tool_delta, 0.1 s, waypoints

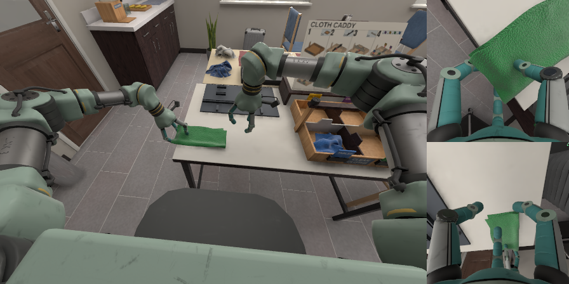R 123 420 423, 0 100 0, -72 0 -70, 59, tips 0 -38 147, 33 19 147, -32 18 147. L -165 533 457, 41 91 -4, 91 -41 -9, 58, tips 0 40 146, 31 -18 146, -31 -18 146. Base. Head 5 52. Camera 530, 0 79 61, 100 0 0

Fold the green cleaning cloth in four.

R500500500500500500499t500500500i499499500m500500500 L500502500500500499475t500488497i485509495m515509495 B500500500 E501500
